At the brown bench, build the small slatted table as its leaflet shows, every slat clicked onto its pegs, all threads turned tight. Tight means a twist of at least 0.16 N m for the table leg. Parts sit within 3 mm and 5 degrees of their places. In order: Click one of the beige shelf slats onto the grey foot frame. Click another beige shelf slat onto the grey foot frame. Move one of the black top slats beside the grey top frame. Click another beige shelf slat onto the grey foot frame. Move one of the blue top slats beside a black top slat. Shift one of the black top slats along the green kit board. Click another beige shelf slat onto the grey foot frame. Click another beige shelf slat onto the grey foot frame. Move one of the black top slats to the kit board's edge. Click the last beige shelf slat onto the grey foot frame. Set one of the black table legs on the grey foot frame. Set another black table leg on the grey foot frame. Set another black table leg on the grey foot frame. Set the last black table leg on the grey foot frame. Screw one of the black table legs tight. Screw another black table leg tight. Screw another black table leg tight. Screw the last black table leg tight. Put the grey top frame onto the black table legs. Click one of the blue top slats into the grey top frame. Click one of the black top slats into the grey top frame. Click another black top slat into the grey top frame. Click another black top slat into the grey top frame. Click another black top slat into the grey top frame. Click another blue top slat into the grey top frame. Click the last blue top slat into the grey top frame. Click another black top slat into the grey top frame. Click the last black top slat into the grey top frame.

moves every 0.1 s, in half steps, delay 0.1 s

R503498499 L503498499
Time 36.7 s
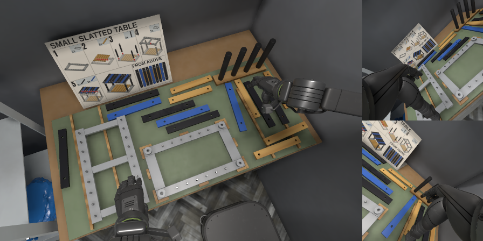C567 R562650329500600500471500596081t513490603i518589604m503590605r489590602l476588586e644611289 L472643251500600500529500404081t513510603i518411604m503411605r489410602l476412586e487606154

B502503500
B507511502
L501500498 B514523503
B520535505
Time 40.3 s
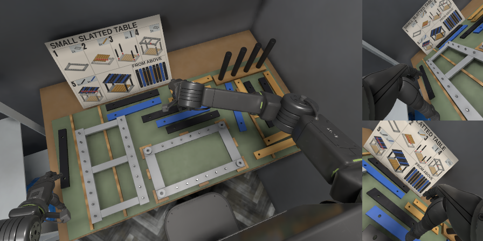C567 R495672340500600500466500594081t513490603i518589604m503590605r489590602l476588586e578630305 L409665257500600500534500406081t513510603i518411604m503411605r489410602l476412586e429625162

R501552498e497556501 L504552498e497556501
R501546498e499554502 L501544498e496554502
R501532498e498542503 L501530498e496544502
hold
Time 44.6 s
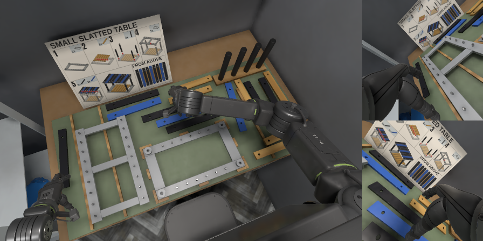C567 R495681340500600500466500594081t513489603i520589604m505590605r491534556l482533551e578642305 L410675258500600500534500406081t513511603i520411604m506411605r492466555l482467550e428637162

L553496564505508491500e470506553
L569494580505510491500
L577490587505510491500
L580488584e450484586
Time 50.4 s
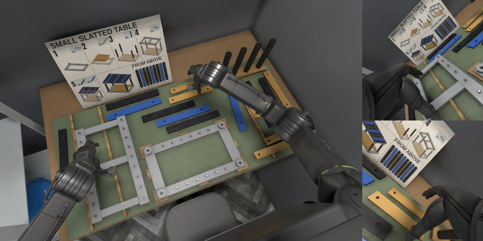C567 R514683365500600500466500594081t513489603i520589604m506590605r491534556l482533550e586647302 L430671283500600500534500406081t513511603i520411604m506411605r492466555l482467550e409621191

hold
hold
hold
R503498497
R505496498
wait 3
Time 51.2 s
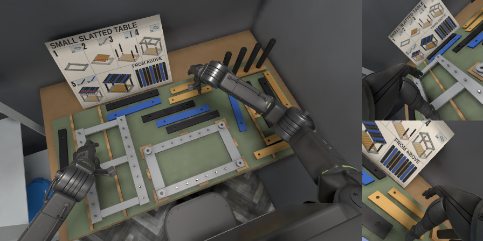C567 R515682365500600500466500594081t513489603i520589604m506590605r491534556l482533550e586647302 L430671283500600500534500406081t513511603i520411604m506411605r492466555l482467550e409621191

R498512516500498500500t500502500i500496501m500498500
R495528537500496500500t500507501i500490501m500493500
R490544558499494502500t500512501i500486501m500488500
R488554568t500515501i500488500m500488500
R492554557501496503500t500513500i500489500m500488500
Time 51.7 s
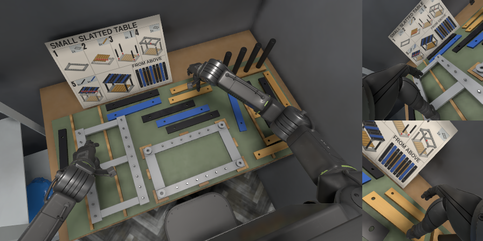C567 R514686370500600499464501593071t513497604i520579606m505582605r491534556l482533550e583646303 L430671283500600500534500406081t513511603i520411604m506411605r492466555l482467550e409621191

R496548535t500512500i500489500m500488500
R501532515t500506500i500496500m500489500 L503498497
R503516503t500505500i500496500m500495500
Rr500500499
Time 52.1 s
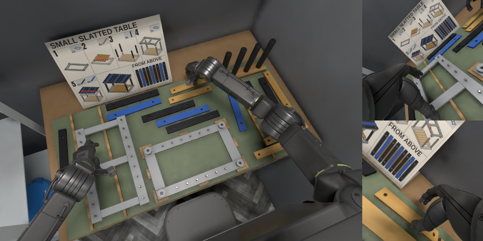C567 R512694377499600499463500593043t513511605i520566606m505567605r491534556l482533550e576645303 L430671283500600500534500406081t513511603i520411604m506411605r492466555l482467550e409621191

Rt501516497i500490498m500493498r500500498l500500499
Rt500501500i500499500m500499500r500500499l500501500
Rr500500501l500500501
R501508498r500500501l500500501
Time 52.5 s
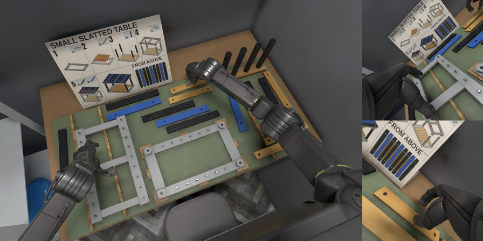C567 R512695378499600500463500593027t513521603i520560605m505562604r491534555l482533549e575645303 L430671283500600500534500406081t513511603i520411604m506411605r492466555l482467550e409621191

R503526497501500498500
R504542495
R504550495
R503542497
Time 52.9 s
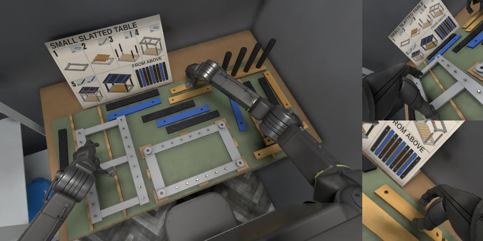C567 R512698377500600500463500593037t513515605i520563606m505564605r491534556l482533550e574646302 L430671283500600500534500406081t513511603i520411604m506411605r492466555l482467550e409621191

R503526497
hold
hold
Ri500501500
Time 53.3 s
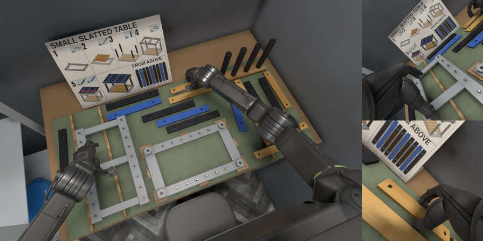C567 R512703377500600500463500593037t513514605i520564606m505564605r491534556l482533550e573647301 L430671283500600500534500406081t513511603i520411604m506411605r492466555l482467550e409621191

hold
Rt500503500i500497500m500497500
Rt500505500i500495500m500495500
hold
Rt500505500i500494500m500495500
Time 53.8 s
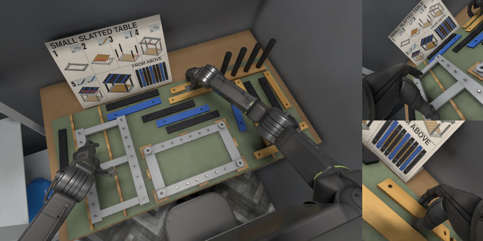C567 R512703377500600500463500593034t513516605i520563606m505561605r491534556l482533550e572647301 L430671283500600500534500406081t513511603i520411604m506411605r492466555l482467550e409621191

Rt500505500i500493500m500495500
Rt500505500i500493499m500495500
Rt500500499i500491499m500500499
Ri500492499m500500499
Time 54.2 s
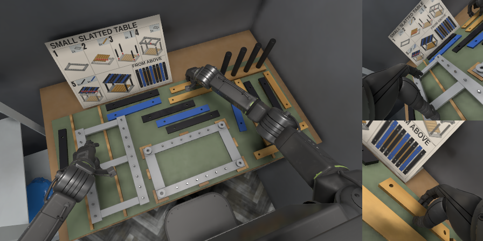C567 R512703377500600501463500593027t513518605i520558606m505558606r491534556l482533550e573647301 L430671283500600500534500406081t513511603i520411604m506411605r492466555l482467550e409621191

Rt500507499i500497499m500496499
Rt501517497i499494498m500492498r500500498l500500498
Rt502524494i498490497m499489497l501500498
Rt502524493i498490497m499489496r500500497l501500498
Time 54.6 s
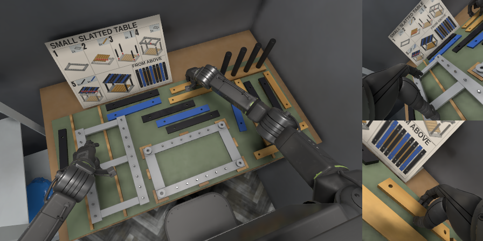C567 R512703377500600500463500593026t512519605i520557605m506557605r491534555l482533549e573647301 L430671283500600500534500406081t513511603i520411604m506411605r492466555l482467550e409621191

Rt502523493l501500498
Rr500500498
Rt503522493r500500498l500500498
Rr500500498l500500498
hold
Rr500500498l500501498
hold
R503492499
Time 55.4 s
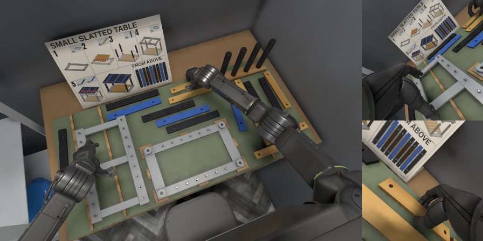C567 R512704377500600500462500593025t512520604i519557605m505557605r492533550l482534545e572647301 L430671283500600500534500406081t513511603i520411604m506411605r492466555l482467550e409621191

R501472496r500501498l500501499
R497456480500492500500
R490450452500478500500
R482458415500460500500
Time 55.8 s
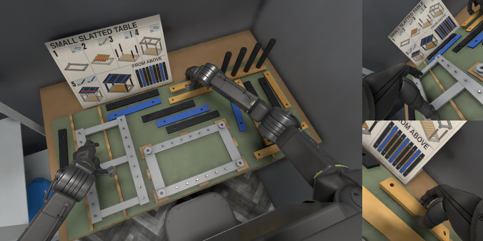C567 R512700376500600500461500592025t513520604i519557605m505557605r492534548l482535543e574647302 L430671283500600500534500406081t513511603i520411604m506411605r492466555l482467550e409621191

R475466380500444500500e571518487
R469474357500434500500t501522493r500501499l500500499e569516485
R464478347498428499500
R464482342498426499500
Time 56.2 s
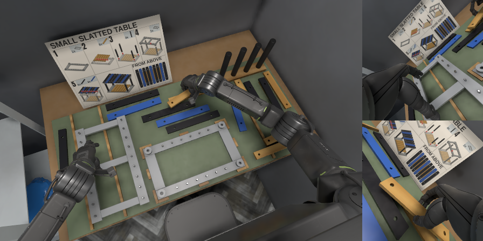C567 R507694357501600501435499576025t513520604i519557605m505557605r492535547l482535543e585650300 L430671283500600500534500406081t513511603i520411604m506411605r492466555l482467550e409621191

R462484341497426501500
R462486340497426501500
R462490340497426501500
R462492341498426499500
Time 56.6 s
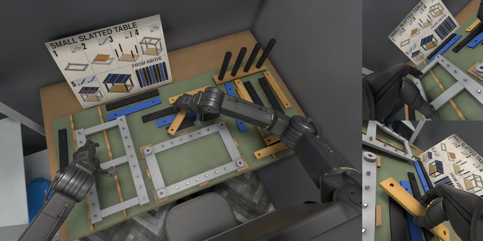C567 R501691332500600502410500543025t513520604i519557605m505557605r492535547l481535542e592651297 L430671283500600500534500406081t513511603i520411604m506411605r492466555l482467550e409621191

R464496342498426499500
R462498341498426499500
R462502341498426499500
R465504351497430501500
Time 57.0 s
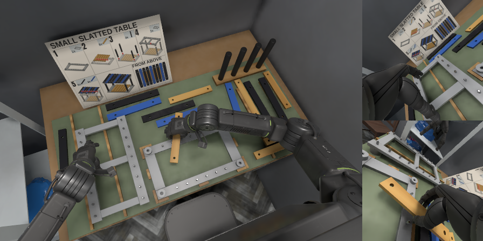C567 R494691306500600502400500503025t513520604i519557605m505557605r492535547l481535542e591653296 L430671283500600500534500406081t513511603i520411604m506411605r492466555l482467550e409621191

R471506368498438499500
R477512398497452501500
R486522433498470499500m500488495r500501500
R494524464498484499500
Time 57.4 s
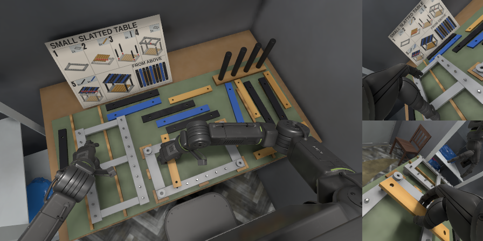C567 R489693286500600501405501470025t513520604i519557605m505557605r492535547l481535542e585655295 L430671283500600500534500406081t513511603i520411604m506411605r492466555l482467550e409621191

hold
hold
hold
hold
hold
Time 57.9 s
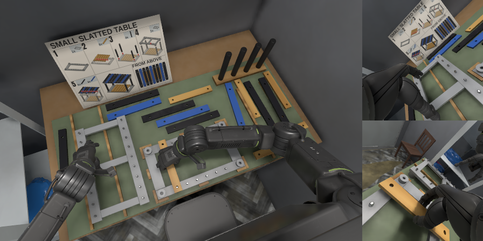C567 R488695283501600501406501466025t513520604i519557605m506557605r492536547l481535542e583656294 L430671283500600500534500406081t513511603i520411604m506411605r492466555l482467550e409621191

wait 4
R502504501499498502500
R500508500499496502500
R500510500
R501508498499498502500
R501508498
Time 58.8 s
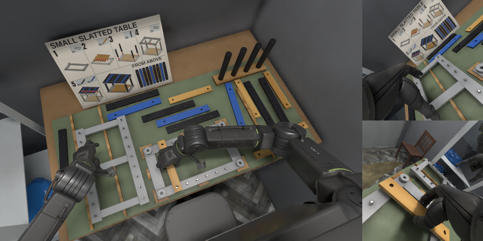C567 R488696283500600500407500464025t513520604i519557605m506557605r492536547l481535542e583656294 L430671283500600500534500406081t513511603i520411604m506411605r492466555l482467550e409621191

R503508499
R503510499
R503508499
R503506499
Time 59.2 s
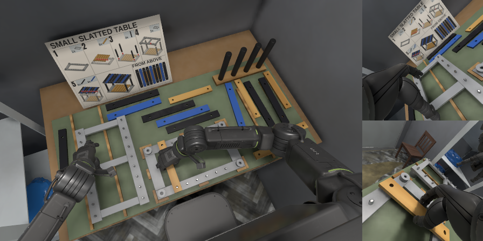C567 R488698283499600500407499464025t513520604i519557605m506557605r492536547l481535542e583656293 L430671283500600500534500406081t513511603i520411604m506411605r492466555l482467550e409621191

hold
hold
hold
R503500499t500516496i500493498m499491496
Rt500506499i500497500m500497499
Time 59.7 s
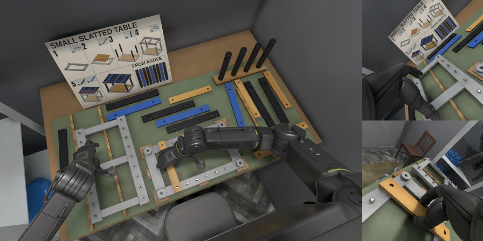C567 R488699283499600500407499464025t513520604i519557605m506557605r492536547l481535542e583657293 L430671283500600500534500406081t513511603i520411604m506411605r492466555l482467550e409621191

Rt500499500i500501500m500501500
R503496499t500499500i499501500m500501500
R503490499501500498500t500499500i500502500m500502500
R502484501501500496500t500498500i500502500m500502500
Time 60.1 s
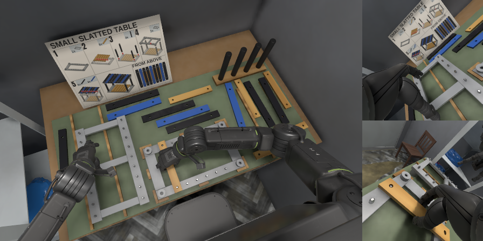C567 R488699283499600500407499464028t513518605i519559605m505558605r492536547l481535542e583657293 L430671283500600500534500406081t513511603i520411604m506411605r492466555l482467550e409621191

R504480501502502494500t500496500i500505500m500505500r500499501l500500501
R506478500503502491500t500497500i500503500m500504500l501498502
R516484504503502491500t500499500i500502500r500499505l500499503
R524490504504502489500r500499504l501498504
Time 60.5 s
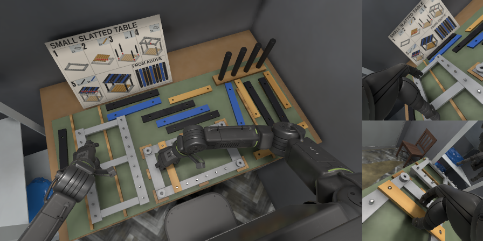C567 R488696283502600501406503465036t512515605i519563606m505563605r492535548l482534543e582656294 L430671283500600500534500406081t513511603i520411604m506411605r492466555l482467550e409621191

R531500509503502491500l500499505
R531506509503502491500r500500502
R523510506
R514512503r500500502
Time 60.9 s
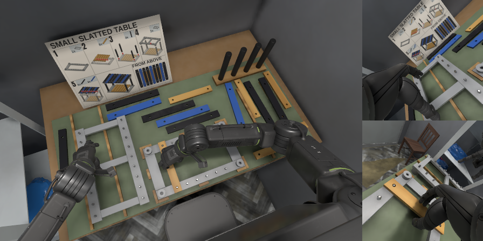C567 R493696284508600503406509466036t512515605i519563606m505564605r492534552l482532549e584654295 L430671283500600500534500406081t513511603i520411604m506411605r492466555l482467550e409621191

R506516500l501500501
R504520499r500500502
R504522499
R504524499i501502500
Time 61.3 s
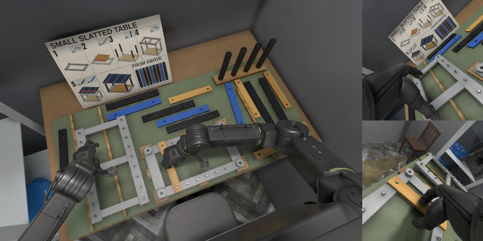C567 R494697285509600503406510466035t512515605i519562605m505563605r492534554l482532550e585655295 L430671283500600500534500406081t513511603i520411604m506411605r492466555l482467550e409621191

hold
Ri501503501m500502501
Ri501504502m500503502
Ri501505502m500504502
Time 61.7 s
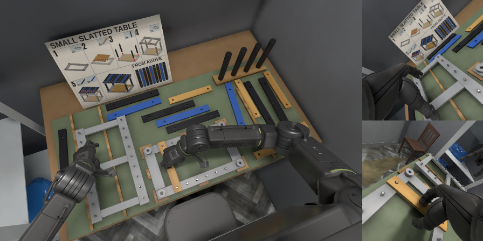C567 R493698285508600503406508466034t512515605i520561604m505561604r492534555l482532550e585655295 L430671283500600500534500406081t513511603i520411604m506411605r492466555l482467550e409621192

R508520501m500505502
Ri501506502
R508510503502502494500t500498500i501509502m500508502
R509488505502504494500i501510502m499509502
R514476526501516496500i501510502m499509502
R519470560501534498500i501509501
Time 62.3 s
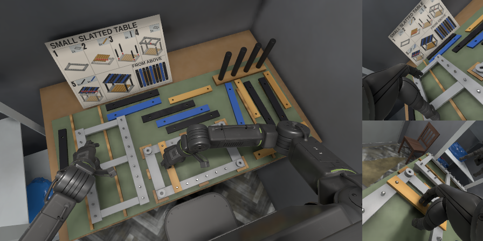C567 R494697285508600503406509467038t512514605i520564606m505565605r492534555l482532550e585655295 L430671283500600500534500406081t513511603i520411604m506411605r492466555l482467550e409621192

R527472595501554503500i500499500m500499500
R535480619501568504500i499495499m501496499
R541488634501576504500i499495499m501496499e544488503
R541494640501580504500m500497499e535490502
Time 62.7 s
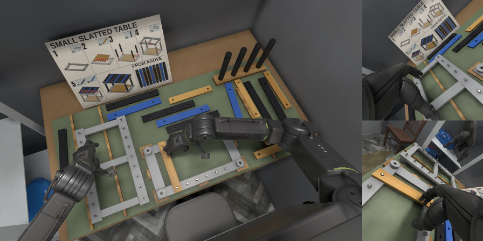C567 R497693298509600501401509491043t512513605i520569606m505568606r492534555l482532550e591653296 L430671283500600500534500406081t513511603i520411604m506411605r492466555l482467550e409621191

R539496644502582505500
R539496644504582506500
R542494643504582506500
R542494641505582504500
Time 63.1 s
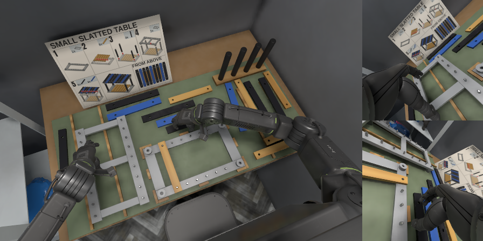C567 R503692322505600497407506536041t512513605i520566606m505566605r492534555l482532550e595652296 L430671283500600500534500406081t513511603i520411604m506411605r492466555l482467550e409621191

R541494640505582504500
R540496642505582504500
R536496634505578504500
R535498621506570502500
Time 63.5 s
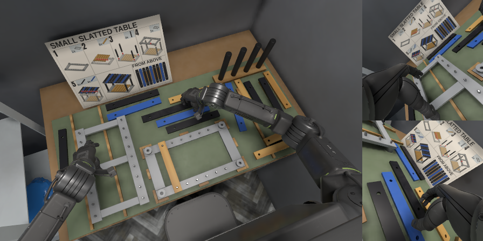C567 R510692345502600497433503574041t512513605i520566606m505566605r492534555l482532550e593651297 L430671283500600500534500406081t513511603i520411604m506411605r492466555l482467550e409621191

R527506595506556502500
R519518564506538500500
R511524534504522499500
hold
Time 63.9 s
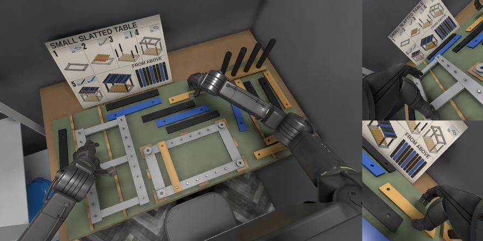C567 R515692363500600499463501593041t512513605i520566606m505566605r492534555l482532550e587651299 L430671283500600500534500406081t513511603i520411604m506411605r492466555l482467550e409621191

R503508503
hold
hold
hold
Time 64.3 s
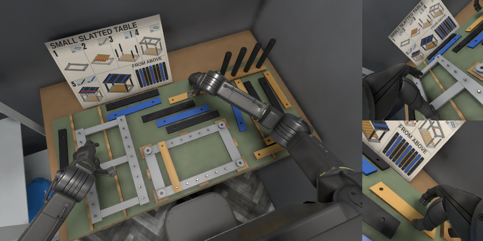C567 R515695365500600500467500594041t512513605i520566606m505566605r492534555l482532550e585651298 L430671283500600500534500406081t513511603i520411604m506411605r492466555l482467550e409621191

R501518496
R501536496
R501550496
R501550496
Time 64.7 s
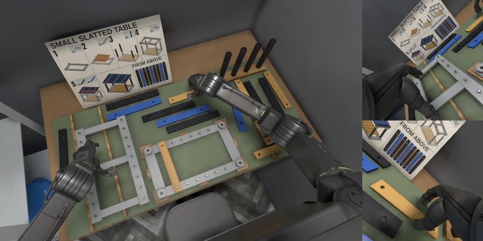C567 R515698365500600500467500594041t512513605i520566606m505566605r492534555l482532550e584652298 L430671283500600500534500406081t513511603i520411604m506411605r492466555l482467550e409621191

R501534496
hold
hold
hold
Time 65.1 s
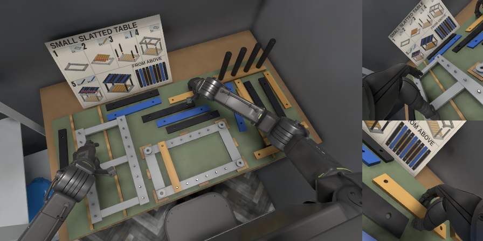C567 R515704364500600500467500594041t512513605i520566606m505566605r492534555l482532550e583653296 L430671283500600500534500406081t513511603i520411604m506411605r492466555l482467550e409621191

Rt500505500i500495500m500495500
hold
Ri500494500m500495500
Rt500505500i500494500m500495500
Rt500505500i500494500m500495500
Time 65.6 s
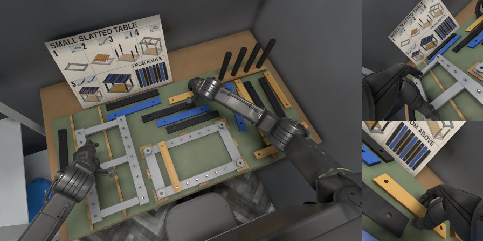C567 R515703364500600500467500594035t512515605i520563606m505561605r492534555l482532550e583653296 L430671283500600500534500406081t513511603i520411604m506411605r492466555l482467550e409621191

Rt500506500i500493500m500495500
Rt500507500i500493500m500495500
Rt500502499i500492499m500500499
Ri500491499m500500499
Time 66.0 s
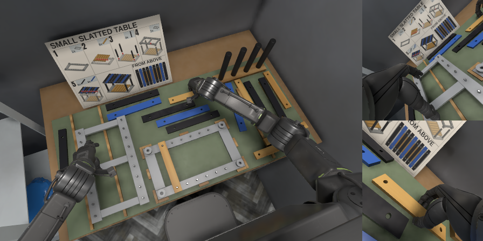C567 R515703364500600500467500594028t512517605i520558606m505557606r492534555l482532550e583653296 L430671283500600500534500406081t513511603i520411604m506411605r492466555l482467550e409621191

Rt501509499i499494499m500496499
Rt501517497i499491498m500492498r500500499l500501499
Rt502524494i498488496m500489497r500500498l500500498
Rt502525492i498486495m500488495
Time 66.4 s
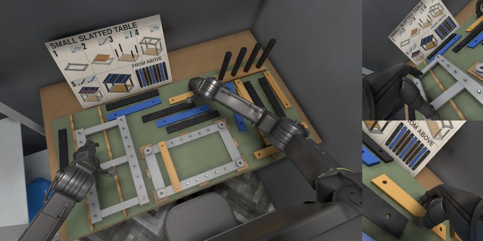C567 R515703365500600501467499594025t512518605i521556607m505556606r492534554l482533549e583653296 L430671283500600500534500406081t513511603i520411604m506411605r492466555l482467550e409621191

Rr500500498l501500498
Rr499500498l501500498
Rr499500498
Rr500500498l500500498
hold
R503500497t503524493r500500498l500500498
R502482494497498501500e507490509
R502462488499494502500r500501498l500501498
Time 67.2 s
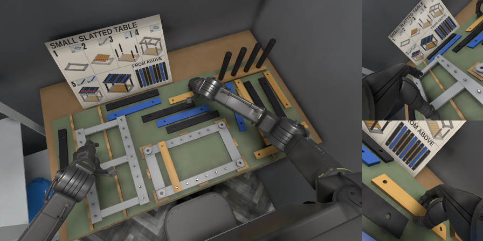C567 R515703364500600501467499594024t512519605i521556606m506556605r492534550l482533545e583653296 L430671283500600500534500406081t513511603i520411604m506411605r492466555l482467550e409621191

R495448466499480502500
R488448438500462500500
R480456403500442500500
R473462380499426502500r499501499l500501500
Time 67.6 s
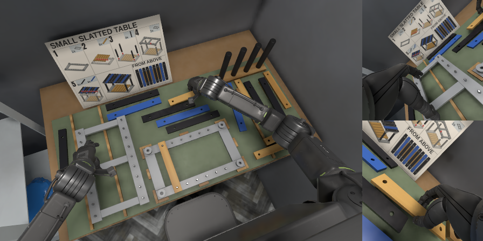C567 R514697360499600500458500591024t513519605i521556606m506556605r492535548l482534543e588652297 L430671283500600500534500406081t513511603i520411604m506411605r492466555l482467550e409621191

R470470366497418501500
R469472361497416501500
R468478359497414501500
R468482359497414501500
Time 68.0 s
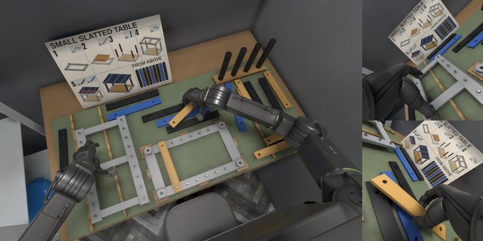C567 R509692340500600500424500565024t513519605i521556606m506556605r491536547l482534543e597652296 L430671283500600500534500406081t513511603i520411604m506411605r492466555l482467550e409621191

R469486357497414501500e510488508
R469490357497414501500e498490510
R469496357497416501500e486494510
R468500359496416501500
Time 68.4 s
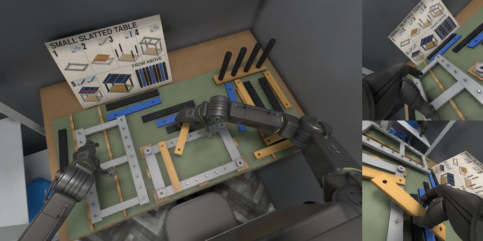C567 R503689317500600500403500523024t513519605i521556606m506556605r491536547l482535543e599650297 L430671283500600500534500406081t513511603i520411604m506411605r492466555l482467550e409621191

R470504372496424501500
R474506389497434501500
R484516422497452501500
R491524450497470501500
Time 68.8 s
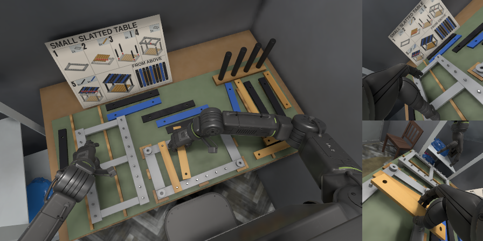C567 R498690296500600498402500479024t513519605i521556606m506556605r491536547l482535543e594650298 L430671283500600500534500406081t513511603i520411604m506411605r492466555l482467550e409621191

R496522475
hold
R501504496500498500500
hold
